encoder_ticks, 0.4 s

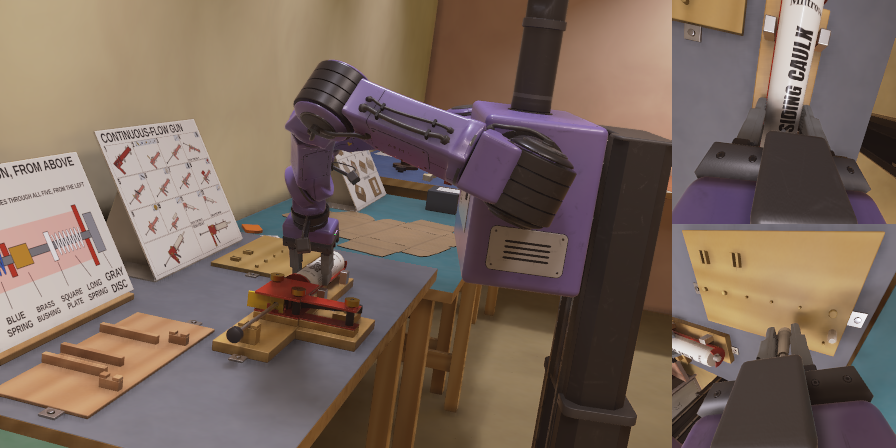R joints 111 87 55 75 -36 -90 4, 448 -563 68, 11 35 -93, 9 -93 -35, 21. L joints 107 -12 58 85 -45 -41 -13, 379 -208 51, -7 -40 -91, -98 18 0, 49. Torso joints 769. Base. Camera 228 1367 492, 7 -98 -21, -99 -10 12
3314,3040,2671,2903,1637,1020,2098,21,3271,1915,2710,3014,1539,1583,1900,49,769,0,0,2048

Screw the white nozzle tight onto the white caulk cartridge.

3302,3066,2652,2904,1819,949,2211,15,3271,1916,2710,3014,1539,1583,1899,44,769,0,0,2048
